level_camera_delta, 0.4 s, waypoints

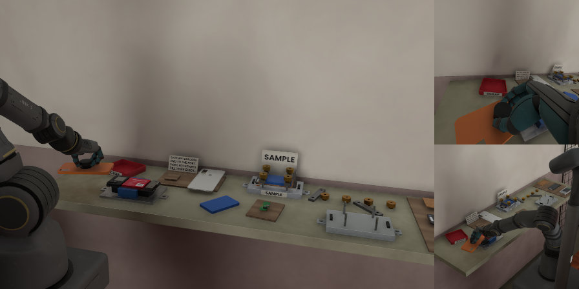R -368 421 1132, -27 83 49, 84 -5 54, 26, tips 12 18 104, 19 57 105, 3 56 105. Base. Camera 512, 1 30 95, 100 -2 0

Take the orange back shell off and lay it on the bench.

R458522505500498500485t502521494i499485495m500494498 B500500500
